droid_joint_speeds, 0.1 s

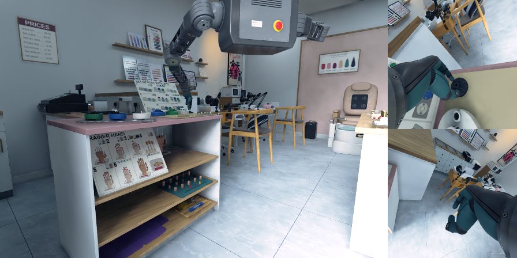R joints 98 70 -75 110 76 -82 40, 544 -333 1260, 1 0 -100, 100 -1 1, 11, tips 17 29 107, 17 65 108, 7 44 74, -10 40 66. L joints 67 23 -93 50 76 -31 7, 711 154 847, 0 0 -100, -90 43 0, 16, tips 15 -25 124, 16 -69 126, 6 -43 74, -10 -40 66. Torso joints 428. Base. Camera -900 531 916, 96 -25 -15, -25 -97 0

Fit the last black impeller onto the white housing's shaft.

[0.00, 0.00, 0.00, -0.01, 0.00, 0.00, -0.01, 0.89, 0.000, 0.000, 0.000, 0.000, 0.000, 0.000, 0.000, 0.000, 0.000, 0.000, 0.000, 0.000, -0.05, -0.15, 0.05, -0.25, 0.11, 0.02, -0.19, 0.83, 0.000, 0.000, 0.000, 0.000, 0.000, 0.000, 0.000, 0.000, 0.000, 0.000, 0.000, 0.000, 0.000, 0.000, 0.000, 0.00]
